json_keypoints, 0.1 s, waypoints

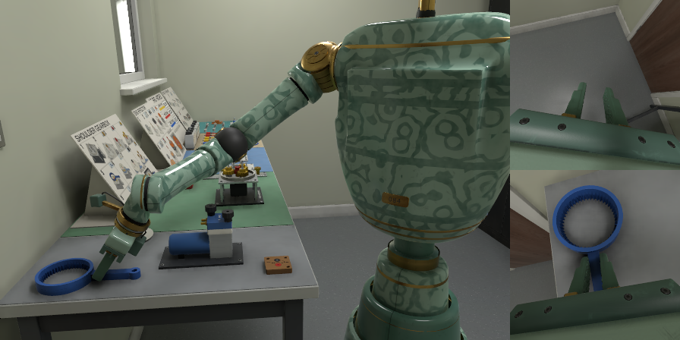R 620 -441 838, 39 -42 -82, -71 -70 1, 17. L 479 347 1037, 56 14 -82, 23 -97 0, 30. Base. Camera 949 305 1268, -72 -64 -28, -66 75 -3
{"right": {"points": [572.5, -390.5, 936.3, 633.1, -427.9, 838.0, 606.6, -453.9, 838.5]}, "left": {"points": [412.2, 330.2, 1135.2, 484.6, 322.5, 1036.7, 473.0, 370.7, 1036.9]}, "base": [0.0, 0.0, 0.000]}

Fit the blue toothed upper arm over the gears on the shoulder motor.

{"right": {"points": [565.9, -377.7, 955.7, 620.3, -421.2, 857.5, 606.0, -435.2, 857.9]}, "left": {"points": [412.5, 330.0, 1135.4, 484.9, 322.3, 1036.9, 473.3, 370.5, 1037.0]}, "base": [0.0, 0.1, 0.000]}
